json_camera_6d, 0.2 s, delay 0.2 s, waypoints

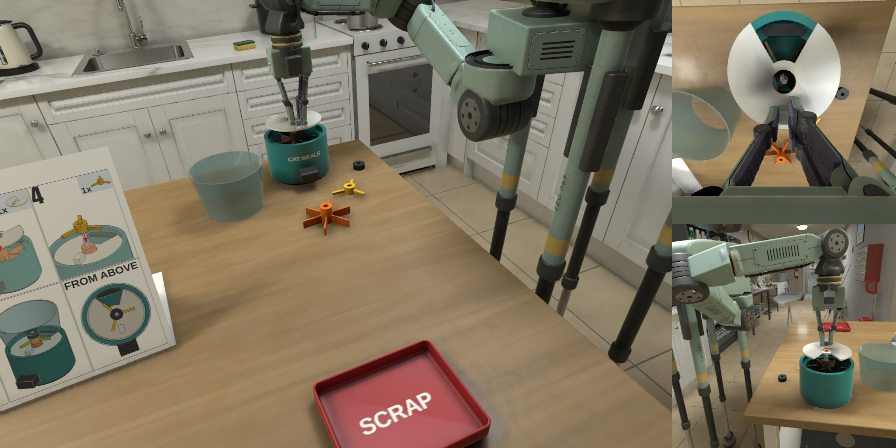R -89 -243 944, 7 82 56, 94 -24 24, 11. Base. Camera 481, -7 -82 -56
{"arm": {"position": [-0.089, -0.243, 0.944], "rotation": [-0.330, -0.513, 0.792, 0.941, -0.242, 0.235], "gripper": 0.011}, "base": [0.000, 0.000, 0.000]}

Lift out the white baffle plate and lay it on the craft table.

{"arm": {"position": [-0.100, -0.240, 0.870], "rotation": [-0.339, -0.510, 0.791, 0.938, -0.247, 0.243], "gripper": 0.006}, "base": [0.000, 0.000, -0.001]}
